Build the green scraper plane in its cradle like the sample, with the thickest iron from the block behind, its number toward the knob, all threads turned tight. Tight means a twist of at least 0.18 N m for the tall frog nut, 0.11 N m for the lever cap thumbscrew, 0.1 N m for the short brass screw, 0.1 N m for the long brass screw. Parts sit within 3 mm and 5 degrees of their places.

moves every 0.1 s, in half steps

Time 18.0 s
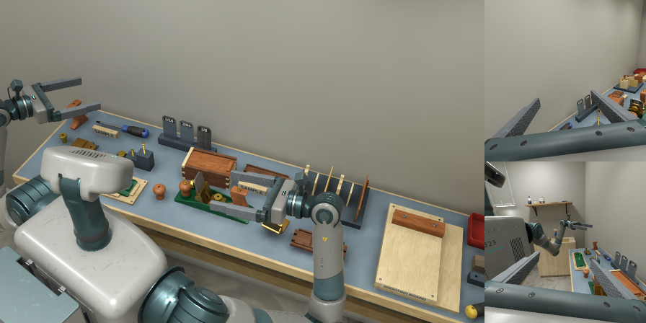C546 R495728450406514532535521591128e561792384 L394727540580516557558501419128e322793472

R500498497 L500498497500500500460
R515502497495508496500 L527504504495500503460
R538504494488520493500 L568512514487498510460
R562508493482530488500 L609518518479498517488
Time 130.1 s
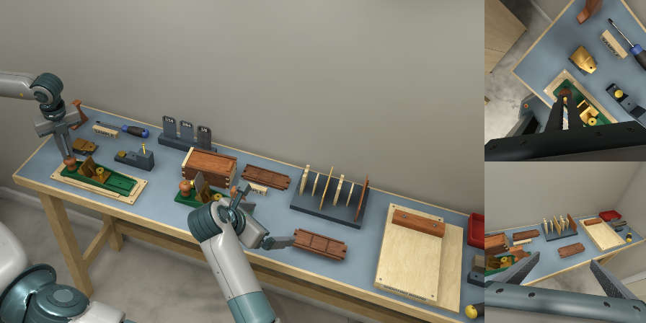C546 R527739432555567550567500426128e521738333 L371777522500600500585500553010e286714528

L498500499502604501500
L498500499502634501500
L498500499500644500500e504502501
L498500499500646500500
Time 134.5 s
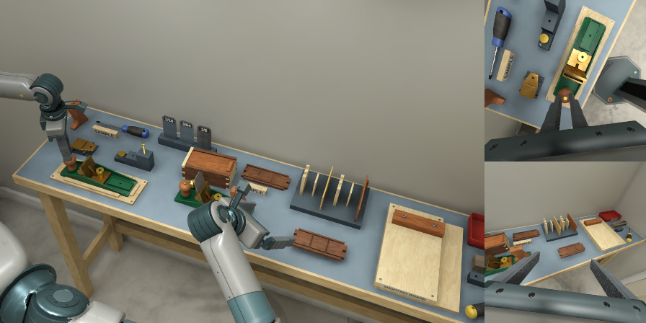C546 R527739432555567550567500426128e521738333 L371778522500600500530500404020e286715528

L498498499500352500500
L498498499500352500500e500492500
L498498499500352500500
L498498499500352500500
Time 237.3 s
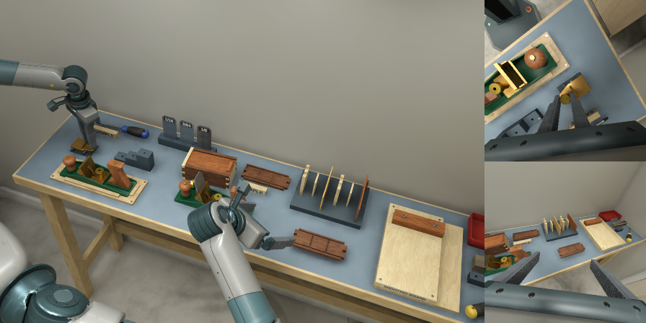C546 R527739432555567550567500426128e521738333 L381788547499600500431500572025e299707531

hold
L498502499500454497510e498494499
L498502499500408497500
L498500499501370498500
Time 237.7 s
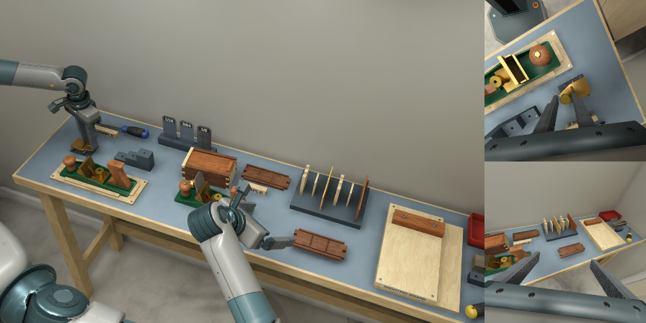C546 R527739432555567550567500426128e521738333 L381789547500600500418500558035e299706531

L500494497500356500500e507492501
L500492497500354500500
L500494497500352500500
L498498499500352500500e507494501
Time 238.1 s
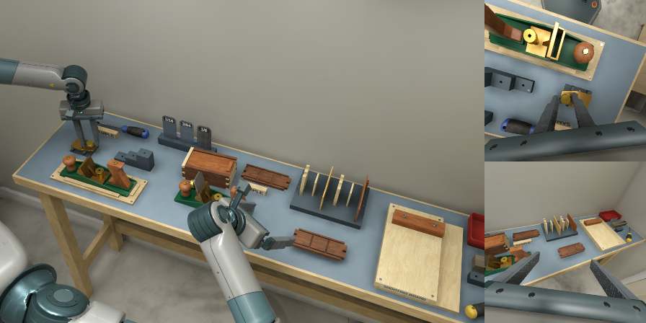C546 R527739432555567550567500426128e521738333 L382788547500600500400500491035e299705531

L498498499500352500500
L498498499500354500500e506488499
L498498499500354500500
L498498499501352498500
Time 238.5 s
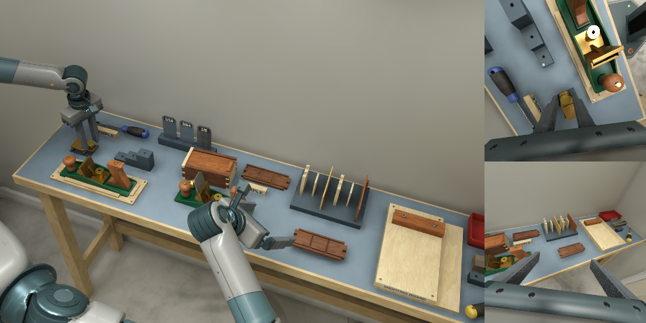C546 R527739432555567550567500426128e521738333 L382788547499600500448500415035e300704530

L498498499501352498500e503492500
L498500499501352498500
L498498499500354500500
L498498499500354500500e506490499
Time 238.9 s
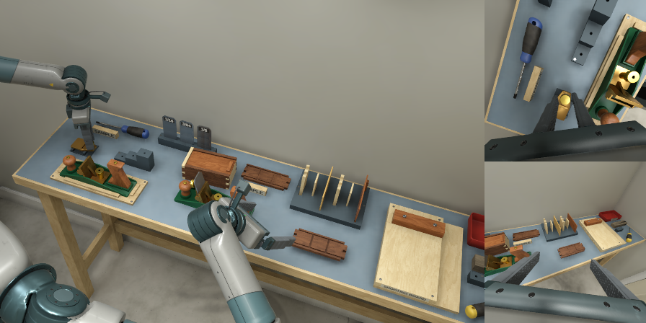C546 R527739432555567550567500426128e521738333 L382788547500600500518500402035e300703530

L498498499500352500500
L498498499500352500500
L498498499500352500500e506490499
L498498499500354500500
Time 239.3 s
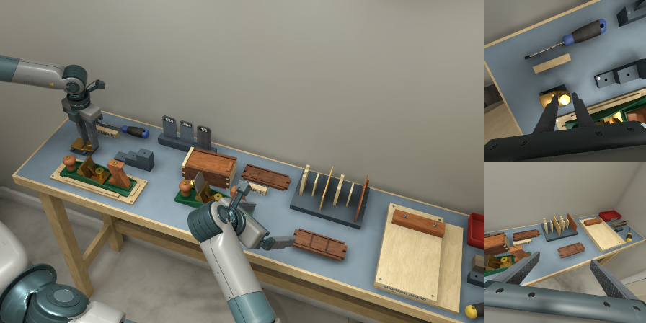C546 R527739432555567550567500426128e521738333 L381788547500600500590500456035e300701530

L498498499500354500500
L498498499500352500500e506490499
L498498499500352500500
L498498499500352500500e508486499
